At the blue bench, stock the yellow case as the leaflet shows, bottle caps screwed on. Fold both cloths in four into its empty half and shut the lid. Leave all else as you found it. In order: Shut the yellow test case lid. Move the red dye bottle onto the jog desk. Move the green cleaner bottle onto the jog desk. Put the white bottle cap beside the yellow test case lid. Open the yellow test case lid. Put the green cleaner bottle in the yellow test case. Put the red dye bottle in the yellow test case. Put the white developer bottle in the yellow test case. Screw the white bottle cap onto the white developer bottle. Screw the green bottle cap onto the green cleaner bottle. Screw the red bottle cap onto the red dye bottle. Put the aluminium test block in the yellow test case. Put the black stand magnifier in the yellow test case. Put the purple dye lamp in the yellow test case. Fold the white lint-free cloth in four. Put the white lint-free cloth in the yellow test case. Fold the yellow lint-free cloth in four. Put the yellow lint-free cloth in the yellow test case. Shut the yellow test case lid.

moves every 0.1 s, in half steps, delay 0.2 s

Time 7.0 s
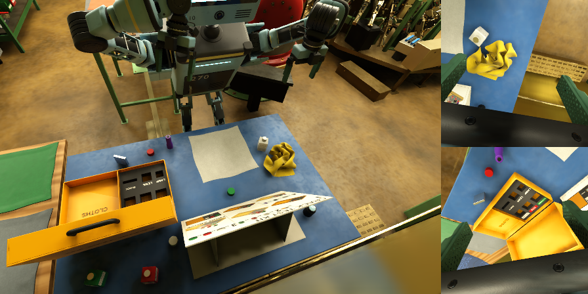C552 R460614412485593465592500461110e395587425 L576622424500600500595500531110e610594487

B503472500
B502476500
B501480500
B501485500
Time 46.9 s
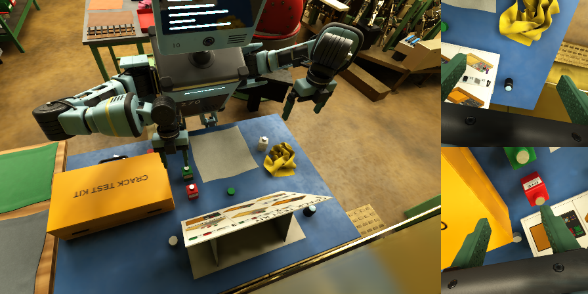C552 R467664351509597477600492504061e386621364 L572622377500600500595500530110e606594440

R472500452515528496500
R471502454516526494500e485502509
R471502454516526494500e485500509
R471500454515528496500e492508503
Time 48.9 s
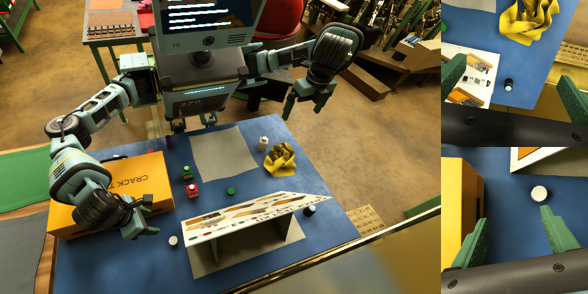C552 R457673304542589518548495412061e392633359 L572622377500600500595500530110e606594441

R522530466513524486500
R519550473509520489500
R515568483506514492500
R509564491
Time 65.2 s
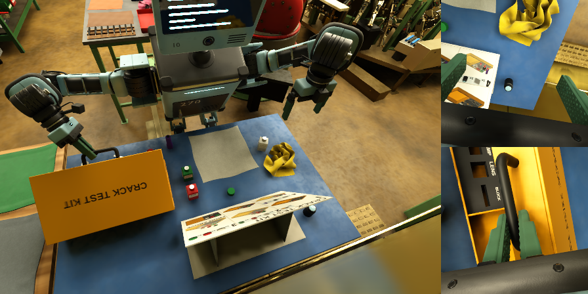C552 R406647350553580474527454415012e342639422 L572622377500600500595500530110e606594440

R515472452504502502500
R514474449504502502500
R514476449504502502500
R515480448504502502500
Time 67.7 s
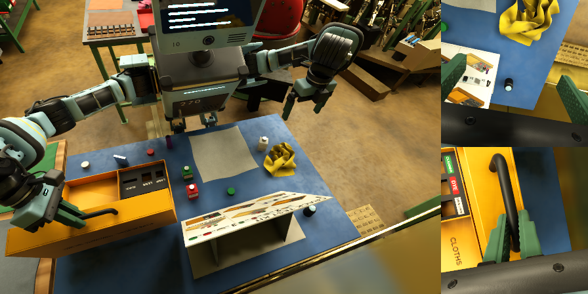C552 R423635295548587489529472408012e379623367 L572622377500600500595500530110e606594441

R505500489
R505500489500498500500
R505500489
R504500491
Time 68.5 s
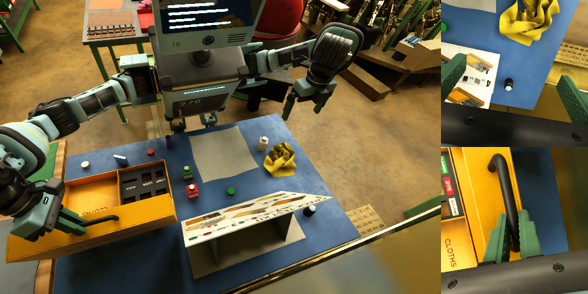C552 R424636290547587490529473408012e384622364 L572622377500600500595500530110e606594441

hold
R501494498500500500500
R500496500
hold
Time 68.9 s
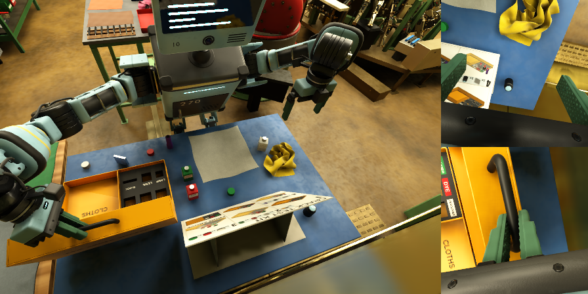C552 R425637289548587491529474408012e386621363 L572622377500600500595500530110e606594441

hold
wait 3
R500496500500500500524
hold
hold
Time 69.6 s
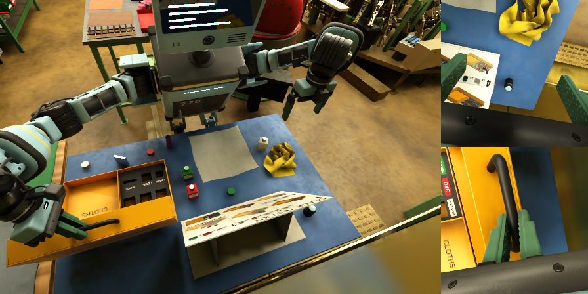C552 R425636289548587490529474408026e386621363 L572622377500600500595500530110e606594441

R498504499500500500500
hold
hold
hold
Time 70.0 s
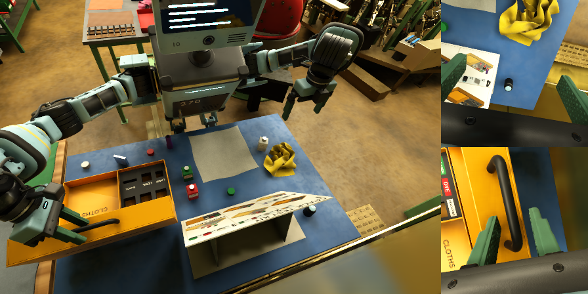C552 R425636289548587490529474408036e386621363 L572622377500600500595500530110e606594441

R489480504500500500504
R478460510500500500511
R478448525500500504500
R486452544502502510504
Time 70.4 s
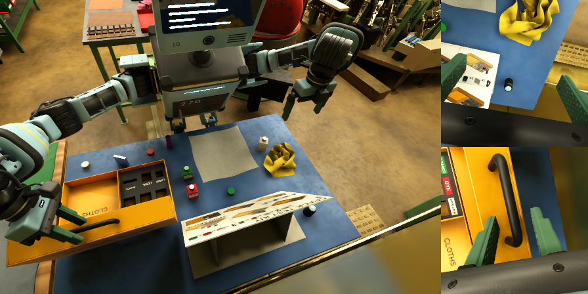C552 R422632290548587490529474408047e387619364 L572622377500600500595500530110e606594441

R505476562503502512500
R519500573503502512505
R527512581504502515500
R530514584506502516504
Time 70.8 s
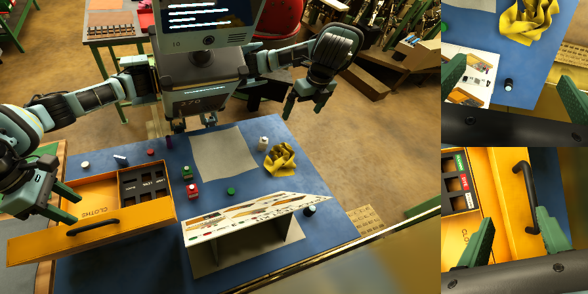C552 R423626303540591491530477407056e379618369 L572622377500600500595500530110e606594441

R532514583504502515500
R536516580504502515500
R540524576505502513500
R545532569505502513500e493500506
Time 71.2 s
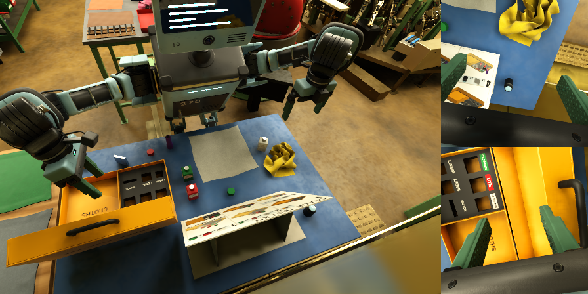C552 R431630323527596492531484406060e372620373 L572622377500600500595500530110e606594441

R549540560506502511500
R555546552505500509503
R557552548505500509500
R558552546503500508500
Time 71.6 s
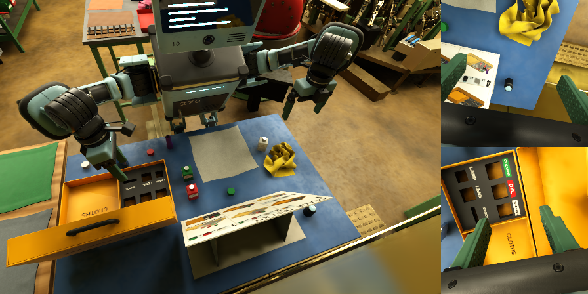C552 R440638334519598494531489405063e372621373 L572622377500600500595500530110e606593441

R558550546503500508500
R557548548503500508500e529498480
R558548546503500508500e532496479
R556550546503500508500e538502476
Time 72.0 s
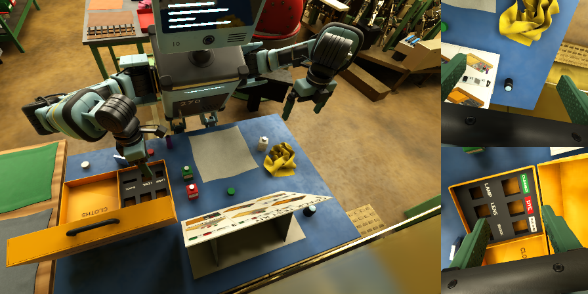C552 R454650346511599496531493405063e377622368 L572622377500600500595500530110e606594441

R556550546503500508500e543502474
R556550546503500508500
R555550547503500508500
R553552547503502508500
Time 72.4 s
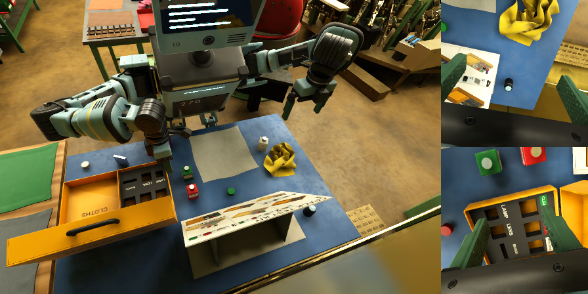C552 R465660354505600498531496405063e387622363 L572621377500600500595500530110e606593441

R543560535504500506500
R530570525503500503500
R516564514e519520491
R505548504e503516497
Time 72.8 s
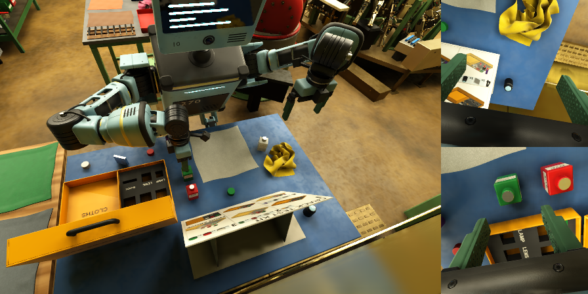C552 R475674362500600500530500405063e398626357 L572622377500600500595500530110e606594441

R500526500
hold
hold
R500500500
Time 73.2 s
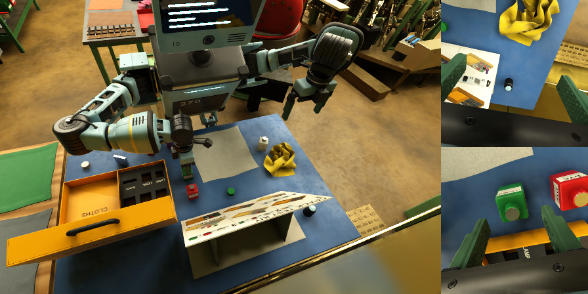C552 R475680363500600500530500405063e399629357 L572622377500600500595500530110e606593441

R500502500500500500497
R500508500
R500518500500500500497
R499530502
R497536503
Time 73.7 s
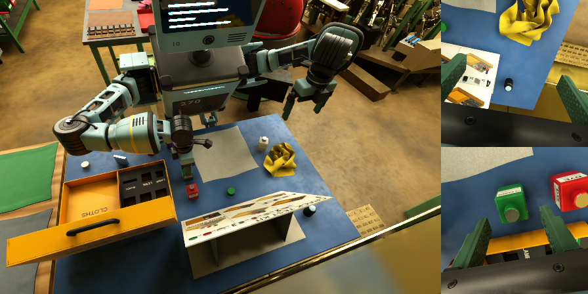C552 R476682363500600500530500405059e399630357 L572622377500600500595500530110e606593441

R497538503
R497538501500500500497
R499532502
R499522502
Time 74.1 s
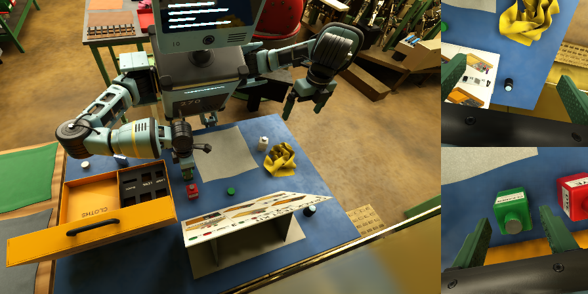C552 R475692364500600500530500405056e398634357 L572622377500600500595500530110e606593441

R500512500
R500504500
hold
hold
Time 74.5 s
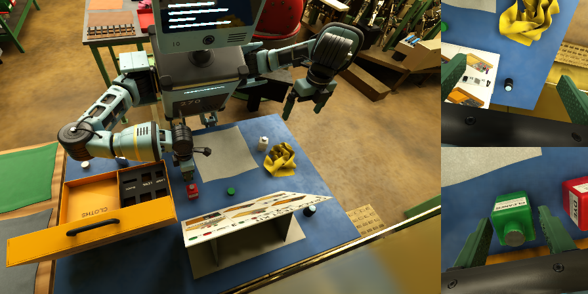C552 R475694364500600500530500405056e398636357 L572622377500600500595500530110e606593441

R500500500500500500492
hold
R500500500500500500492
R500500500500500500492
hold
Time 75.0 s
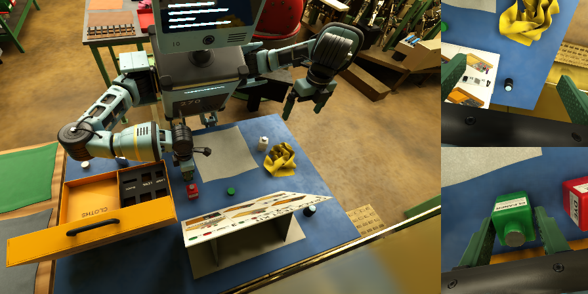C552 R475694364500600500530500405041e398636357 L572622377500600500595500530110e606593441

R500500500500500500492
hold
R500500500500500500492
hold
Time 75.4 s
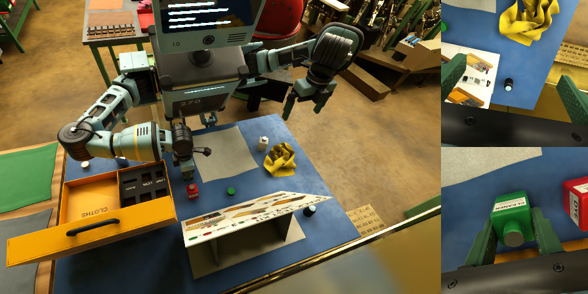C552 R475694364500600500530500405039e398636357 L572622377500600500595500530110e606593441

hold
R500482500
R500462500
R500446500
R500438500e501464503
R496434494e496462505
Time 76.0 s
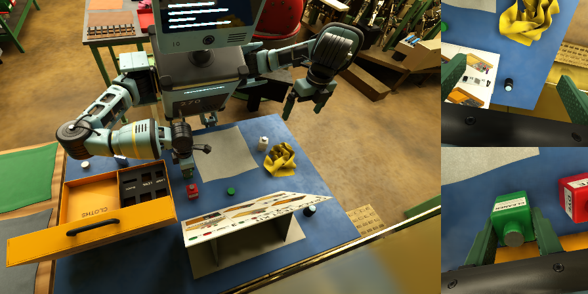C552 R475685364500600500530500405039e398633357 L572622377500600500595500530110e606593441

R490438489e491468505
R476454476e477480511
R463472461
R456486453
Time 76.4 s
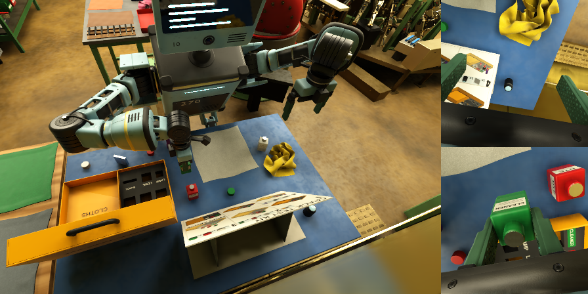C552 R471673360500600500530500405039e395626358 L572622377500600500595500530110e606593441

R454496452
R452500451
R454500452
R454502452
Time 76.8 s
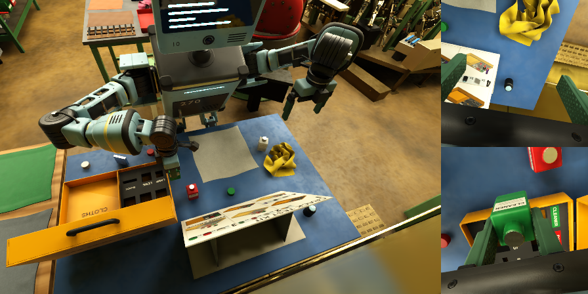C552 R461672349500600501530500405039e386628362 L572622377500600500595500530110e606593441

R457510454
R470532469
R485552484e489514506
R494550495e492516503
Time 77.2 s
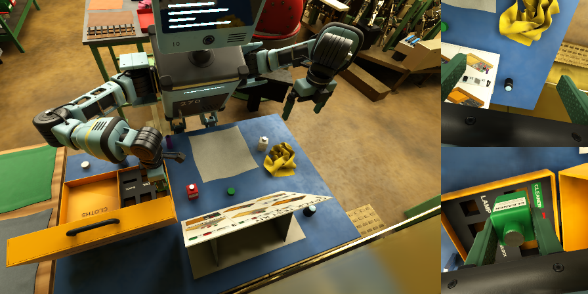C552 R453677341500600501530501405039e380631365 L572622377500600500595500530110e606593441

R498536499e497512501
R499520502
hold
hold
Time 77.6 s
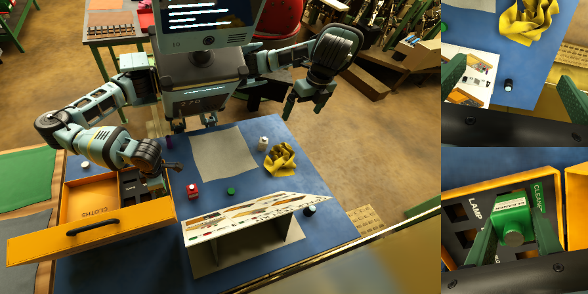C552 R453684341500600500530500405039e379633365 L572621377500600500595500530110e606593441

hold
hold
R500504500499500502500
R497508501
R497508501
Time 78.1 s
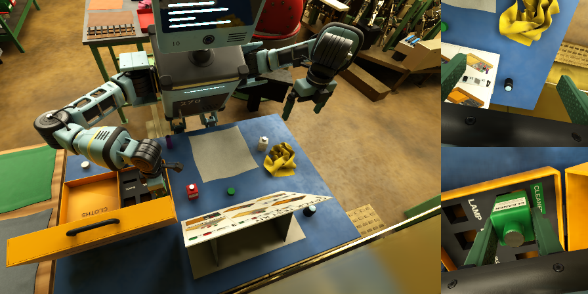C552 R453684341500600500530500405039e380633365 L572622377500600500595500530110e606593441

R498504499
R500504500
R500508500
R500510500498498499500
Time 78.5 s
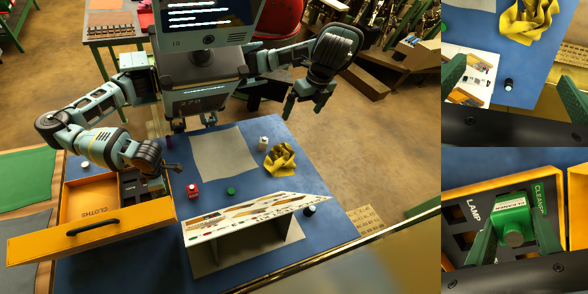C552 R452686341499600500530500405039e379634365 L572622377500600500595500530110e606593441

R500508500
R500508500500500500500
R500508500
R500510500
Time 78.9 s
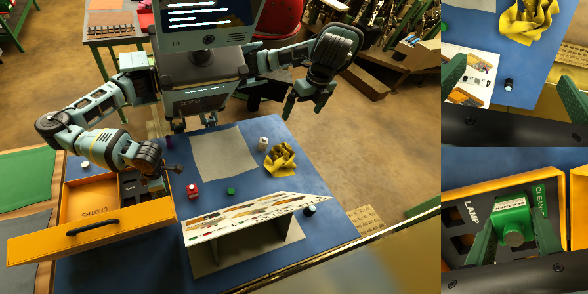C552 R452688341500600499531500405039e379635366 L572622377500600500595500530110e606593441

R500510500
R500508500
R500508500
R500510500
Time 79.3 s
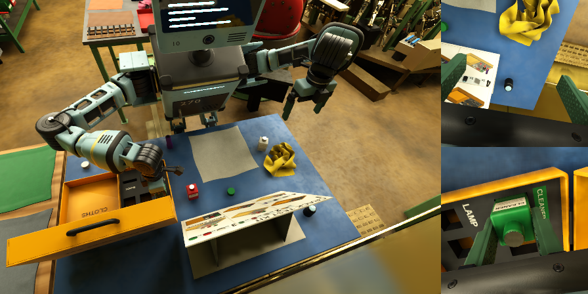C552 R452690341500600500531500405039e379636366 L572622377500600500595500530110e606593441

R500510500
R500508500
R500508500
R500510500
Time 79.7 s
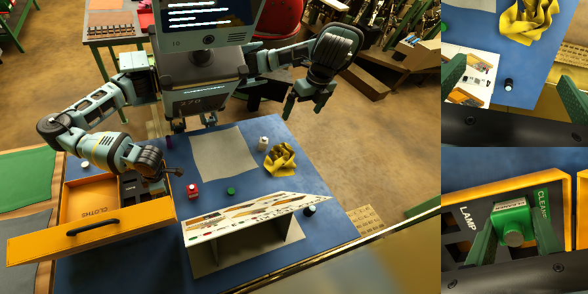C552 R452692341500600500531500405039e379637365 L572622377500600500595500530110e606593441

R500500500
hold
hold
hold
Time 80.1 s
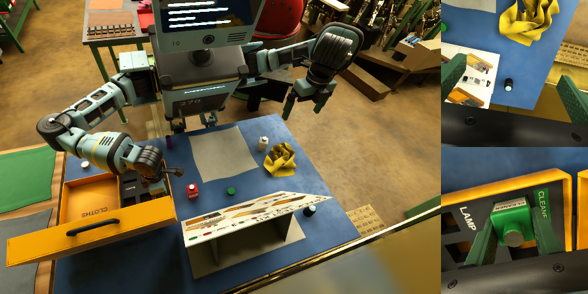C552 R452692341500600500531500405039e379637365 L572622377500600500595500530110e606593441

hold
hold
R500500500500500500513
hold
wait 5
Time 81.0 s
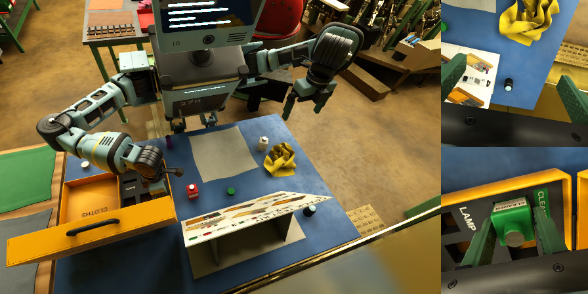C552 R452692341500600499531500405052e379637366 L572622377500600500595500530110e606593441

hold
R500482500
R500464500
R500448500
R504438500500500500503
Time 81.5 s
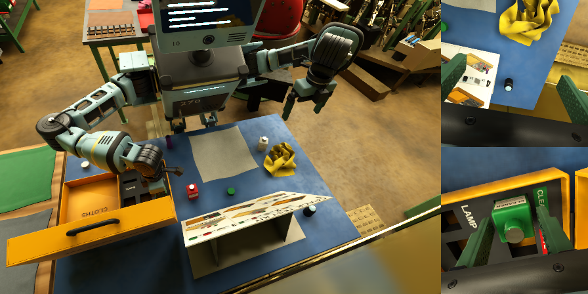C552 R452688341500600499531500405052e379635366 L572622377500600500595500530110e606593441

R517440501
R534452502
R553474505
R564492505500500500504e554484474
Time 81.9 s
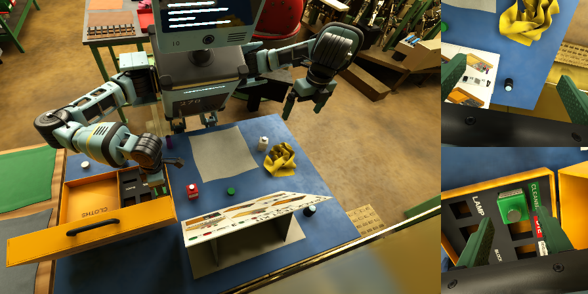C552 R457675341500600499531499405052e383631364 L572622377500600500595500530110e606593441

R567500507
R568500505
R567506507
R564512505501502498500
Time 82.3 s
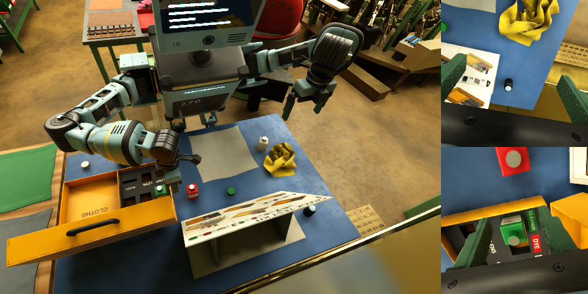C552 R472675342500600499531500405056e395628358 L572622377500600500595500530110e606593441

R547532504
R528552502
R513564501
R504564502
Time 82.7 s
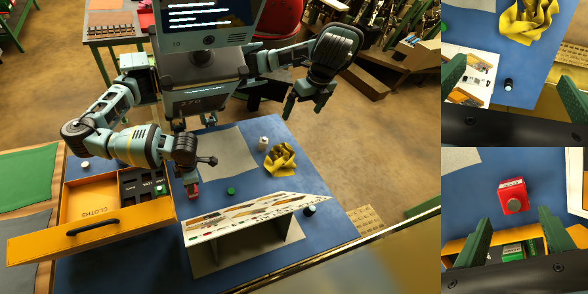C552 R481683343500600500530500405056e405632355 L572622377500600500595500530110e606593441

R500552500
R500538500
R500520500
hold
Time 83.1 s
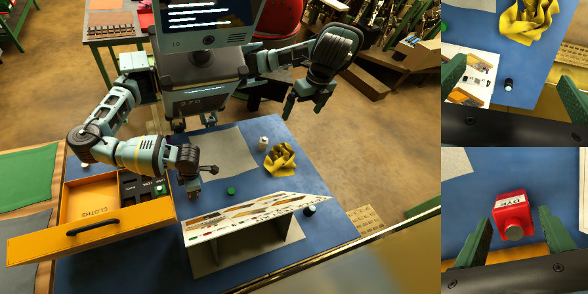C552 R481694343500600500530500405056e405637355 L572622377500600500595500530110e606593441

hold
R500498500500498500492
hold
R500500500500500500492
R500500500500500500492
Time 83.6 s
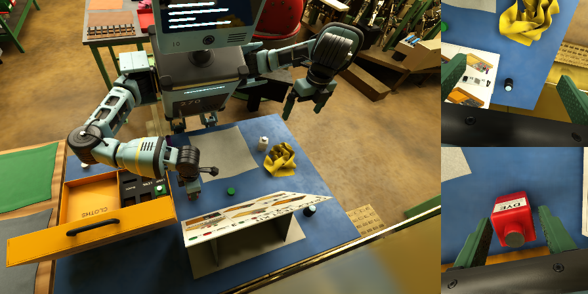C552 R481694343500600500531500405048e405638355 L572622377500600500595500530110e606593441

R500500500500500500492
R500500500500500500492
hold
R500500500500500500492
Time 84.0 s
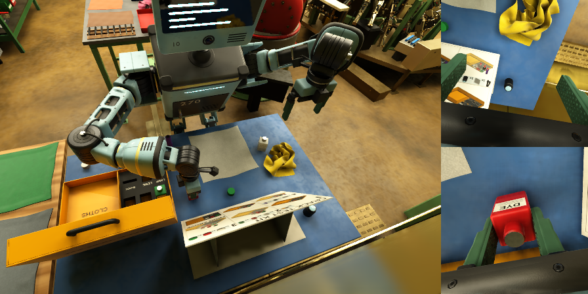C552 R481694343500600500531500405039e405638355 L572622377500600500595500530110e606593441

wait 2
R500482500e497484501
R500464500
R500446500
R500438500
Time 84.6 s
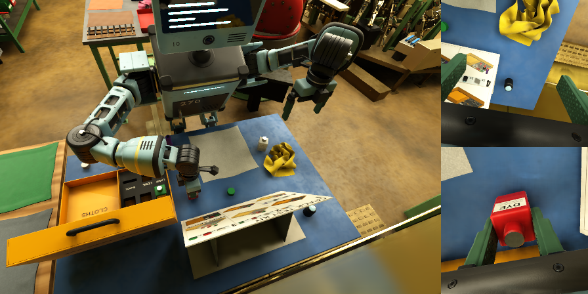C552 R481690343500600500531500405039e405635355 L572622377500600500595500530110e606593441

R501432498
R498432499
R489436499
R476444495
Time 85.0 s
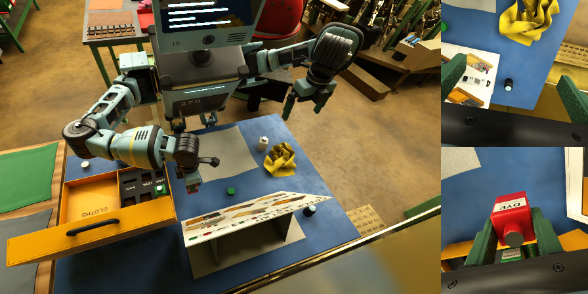C552 R481674343500600500531500405039e405629355 L572622377500600500595500530110e606593441

R455466493
R441486490e448492518
R434496490
R434498490
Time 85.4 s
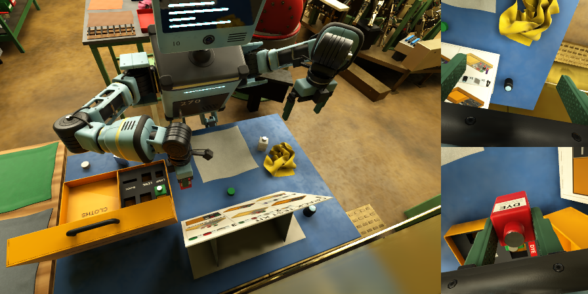C552 R472668342500600500531500405039e398625358 L572622377500600500595500530110e606593441

R434500490
R434500490
R432500491
R433500489
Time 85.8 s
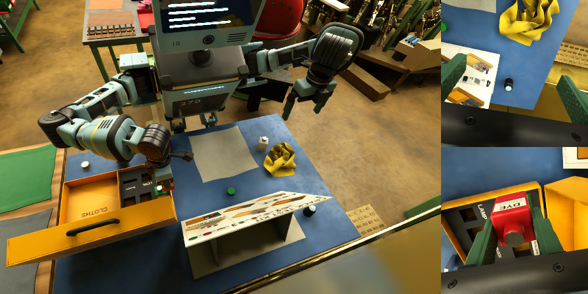C552 R458667340501600500531500405039e385627363 L572622377500600500595500530110e606593441

R434500490
R436504490
R449524492
R465544495e474512519
